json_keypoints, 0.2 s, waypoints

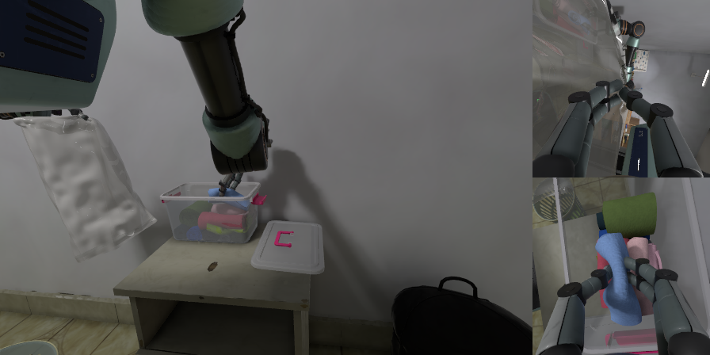R 618 -169 153, 8 47 -88, 95 -31 -8, 9, tips 0 -16 146, 12 9 147, -12 10 147. L 481 153 402, -2 -97 -25, -1 -25 97, 0, tips 0 5 147, 12 -6 148, -12 -6 148. Base. Camera -198 -315 388, 97 1 -23, 0 -100 -6
{"right": {"points": [608.6, -226.2, 258.7, 604.6, -164.9, 154.6, 632.2, -173.9, 152.3], "thumb": [0.0, -16.4, 145.9], "index": [11.5, 9.4, 147.4], "middle": [-11.5, 10.3, 146.5]}, "left": {"points": [483.1, 269.5, 432.4, 480.9, 150.9, 411.6, 481.0, 156.0, 392.3], "thumb": [0.0, 5.3, 146.8], "index": [11.5, -6.2, 147.5], "middle": [-11.5, -6.0, 147.9]}, "base": [0.0, 0.0, 0.000]}

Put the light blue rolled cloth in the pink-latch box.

{"right": {"points": [611.5, -220.3, 228.3, 609.3, -166.3, 120.7, 628.2, -172.6, 119.0], "thumb": [0.0, -4.2, 141.5], "index": [11.5, -1.6, 142.9], "middle": [-11.5, 2.0, 143.4]}, "left": {"points": [482.9, 269.3, 432.6, 480.7, 150.7, 411.8, 480.9, 155.8, 392.4], "thumb": [0.0, -14.8, 136.0], "index": [11.5, 8.7, 140.5], "middle": [-11.5, 9.9, 140.0]}, "base": [-0.1, 0.0, 0.000]}
